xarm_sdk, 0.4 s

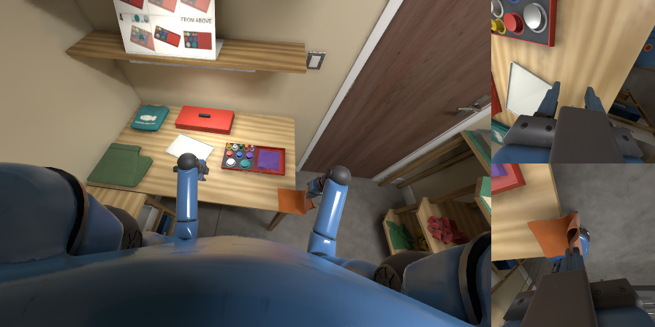R 402 -260 109, 0 14 -99, 0 -99 -14, 3. L 447 276 103, 26 0 -97, -97 0 -26, 49. Base. Camera 97 9 866, 50 7 -86, 14 -99 0
right.set_servo_cartesian([402.1, -259.6, 108.8, -172.2, 0.1, 0.0])
right.set_gripper_position(25)
left.set_servo_cartesian([446.7, 276.4, 103.1, -164.9, 0.1, -89.9])
left.set_gripper_position(446)
base.move(0.0, 0.0, 0.0)

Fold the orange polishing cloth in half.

right.set_servo_cartesian([402.2, -224.1, 105.0, -184.6, -0.3, 0.0])
right.set_gripper_position(0)
left.set_servo_cartesian([446.8, 276.3, 103.1, -164.9, 0.1, -89.9])
base.move(0.1, 0.0, 0.0)
